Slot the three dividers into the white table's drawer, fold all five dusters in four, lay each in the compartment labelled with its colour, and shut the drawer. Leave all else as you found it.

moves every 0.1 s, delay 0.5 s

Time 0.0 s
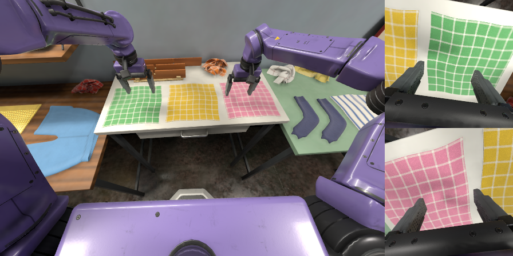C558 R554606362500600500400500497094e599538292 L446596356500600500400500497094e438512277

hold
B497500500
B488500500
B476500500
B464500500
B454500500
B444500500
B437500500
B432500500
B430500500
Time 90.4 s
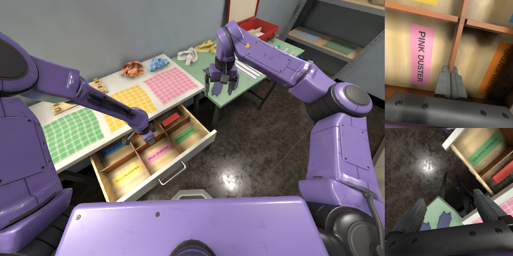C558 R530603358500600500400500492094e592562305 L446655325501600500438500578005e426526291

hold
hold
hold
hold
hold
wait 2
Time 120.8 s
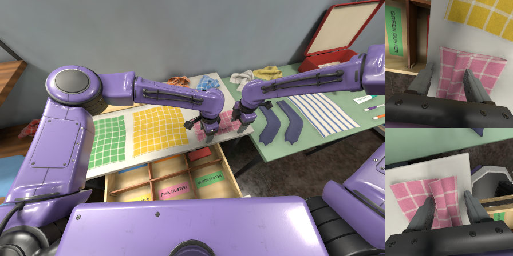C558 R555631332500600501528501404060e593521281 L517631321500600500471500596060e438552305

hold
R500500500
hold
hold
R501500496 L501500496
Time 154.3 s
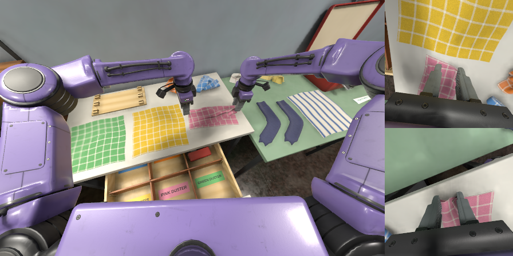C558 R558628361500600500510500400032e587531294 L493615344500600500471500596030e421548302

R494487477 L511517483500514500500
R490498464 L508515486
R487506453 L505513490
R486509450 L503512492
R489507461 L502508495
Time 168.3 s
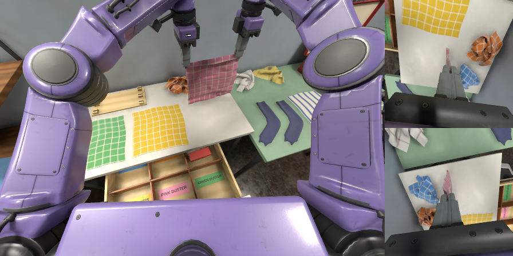C558 R548572381500600500528500404003e566533300 L495572365500600500471500596002e447538300

R492508527516500505500 L492509527516500505500
R492508528517500505500 L491508528517500505500
R493509526516500504500 L492509526516500504500
R497513513 L496513513510500503500
R500517498504500501500 L500517498503500501500
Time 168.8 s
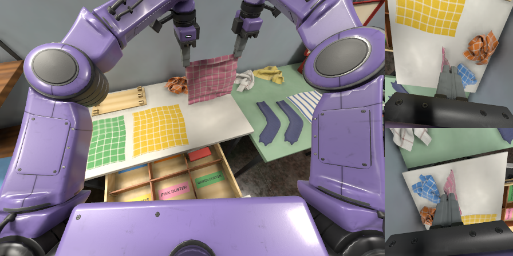C558 R547574385498600508528508404003e566532300 L494574369498600508472492596002e446539300

R504521486498500500500 L504521485498500499500
R507523479495500499500 L506523478496500498500
R508526474495500499500 L507526474495500498500e483503502
R509529472495500498500 L508529471495500499500e483504502
R509531469495499498500e522490487 L509531469495500499500
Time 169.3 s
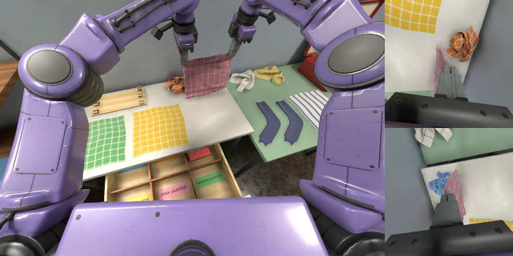C558 R545578392493597524527525407003e570530298 L492578377493597524472475593002e442539300

R510532468495500498500e521492488 L510532468495500499500
R509532468495500499500e520494488 L510532468494500498500
R509532468495500499500 L510532468494500498500
R509532468495500499500 L509532468495500498500
R509532467495500499500 L509532468495500499500
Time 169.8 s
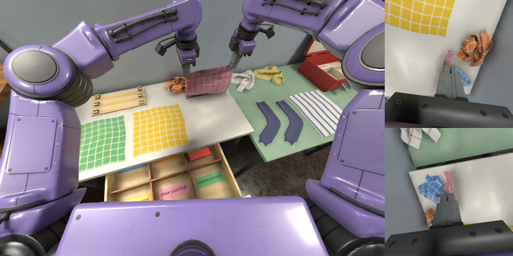C558 R548589383495598518528519406003e576526294 L495589367494598519472481594002e436540301

R510532467495500499500 L509532468495500499500
R510532467495500499500 L510532467495500499500
R510532468495500498500 L510533467495500498500e494509503
R509532468495500498500 L509532467495500498500e495511504
R509532468495500498500 L509532468495500498500
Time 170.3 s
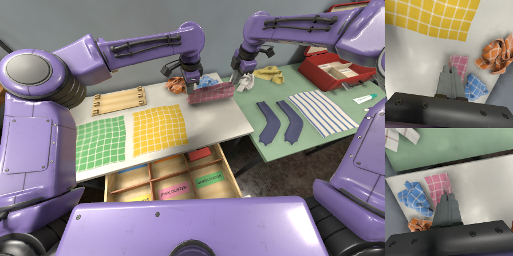C558 R551600372496599513528513405003e582524290 L498600356496599513472487595002e432541301

R509531468495500499500 L509531468495500498500
R510532468495500499500 L509532468495500499500
R510531468495500499500 L510531469495500499500
R509527472 L508527472e501510504
R507522476 L507523476
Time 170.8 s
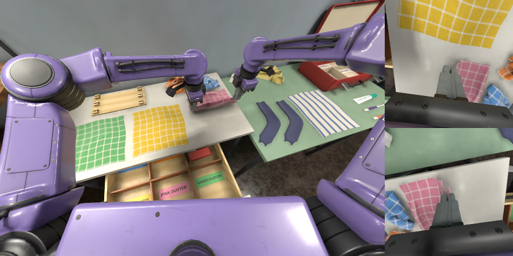C558 R555614358499600506528506404003e587522286 L502614342498600506471494596002e429544302

R506518480 L506518479
R505516481 L505516481
R505516481 L505516481
R505515482 L505515483
R504511487 L504511487
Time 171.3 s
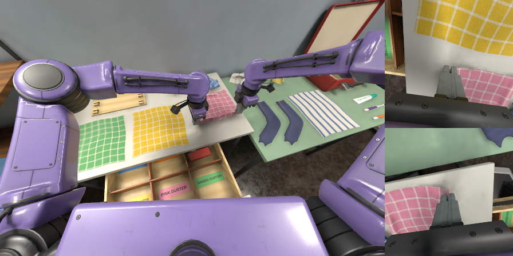C558 R558624348500600501528501404003e589523285 L505624332499600501471499596002e429547303

hold
R501502497
hold
hold
R500502500 L500502500
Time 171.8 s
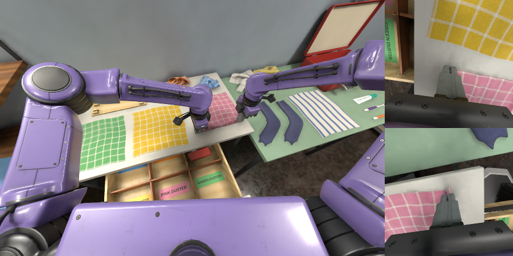C558 R560631340500600501528501404003e591522284 L507631324499600500471500596002e431549304

R500503500500500500507 L500503500500500500507
R500503498 L500503499
R501502497500500500514 L501502497500500500508
R501501495 L501501495
R502501494500500500508 L502501494500500500508
R502501494 L502501494
R502501494500500500508 L502501494500500500508
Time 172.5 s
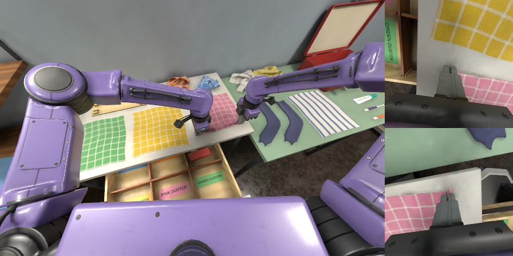C558 R561632339500600500528500404009e592522284 L508632323500600500471500596008e431550304

R502501494 L502501494e499504501
R502498494499500500504 L502498494499500500505e498501500
R502486495 L501486495e497495498
R501473497 L500473497e497487495
R500473499 L500473499
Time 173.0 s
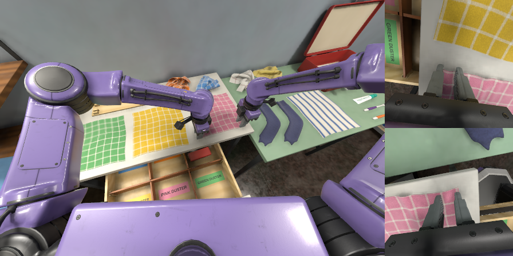C558 R561633338500600501528501404033e592522283 L508633322500600500471499596032e432549304

R500481499 L500481499
hold
R500498501
hold
hold
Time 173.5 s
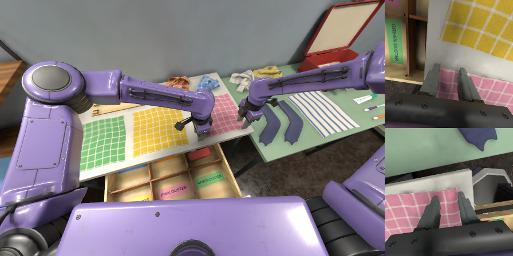C558 R562628336500600500528500404036e593519278 L509628320500600500471500596036e430547303

R496499516500500500503 L498499516501500500503
R492498533501500500506 L495498533501500500506
R488498548 L493498549e502513505
R486498554500500500503 L492499556
R485498555 L492498557
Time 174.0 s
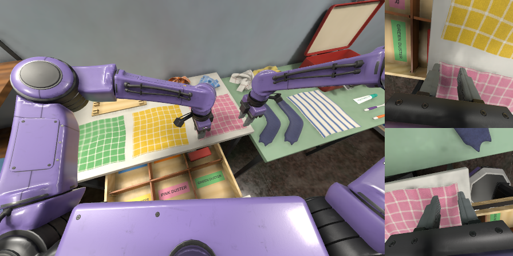C558 R562625336500600500528500404036e594518277 L509625320500600500471500596036e430546302

R486497552 L493497554
R490498537 L494498539
R494499522 L497499523500500499503
hold
hold
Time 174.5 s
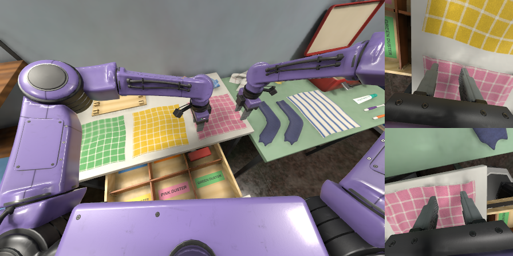C558 R558624349500600500528500404045e588524287 L507624334500600500471500596042e432549304

hold
hold
hold
hold
R502506498 L501506499
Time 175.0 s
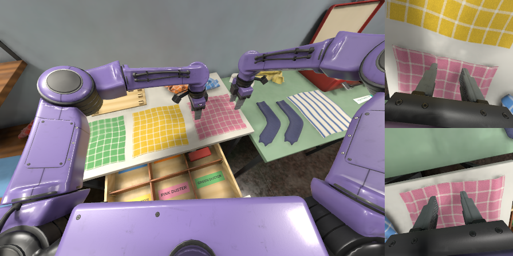C558 R555624361500600500528500404045e584528293 L505624346500600499471501596045e434552305

R504512496500501500500 L502512498500501500500e501508502
R506518494500502500500 L504518498500502501500e503513503
R506520494 L504520498500503500500e502513503
R504517495500502500500 L503517499
R502513497 L502514499
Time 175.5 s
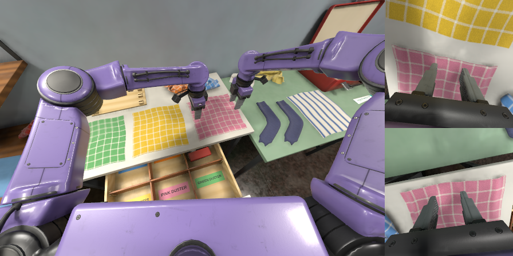C558 R555624361500600500528500404045e584528293 L505624346500600500471500596045e434552305

R500510499 L501511499
R500509499 L500509500
L500506500
R500504500
hold
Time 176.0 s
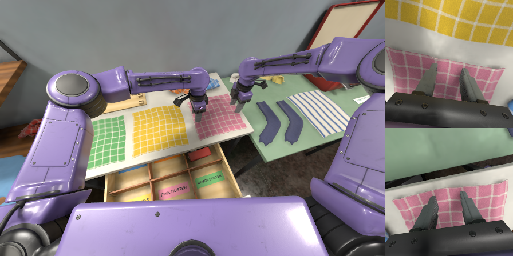C558 R557629360500600500526500404045e585530294 L506629346500600500474500596045e435555306

R500502500500500500490 L500502500500500500490
hold
hold
hold
R500501500500500500492 L500501500500500500490
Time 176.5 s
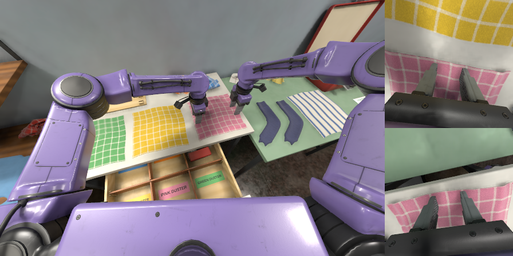C558 R557632360500600500526500403045e584531295 L506632346500600500474500597045e435557307

hold
R500502500500500500497
hold
R500501500500500500493 L500502500500500500492
hold
